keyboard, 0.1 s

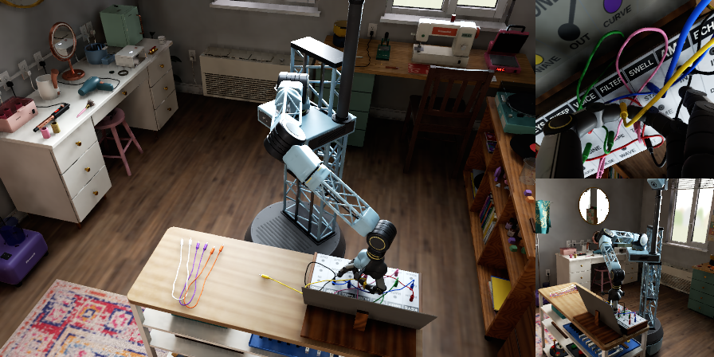R 362 1331 986, -6 100 1, -67 -5 74, 5, tips 0 -17 157, 30 95 176, 0 11 160, -30 95 176. Base. Camera 1410, 0 63 77, 100 0 0

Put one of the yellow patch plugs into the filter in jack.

> d1 f1 w2 x5
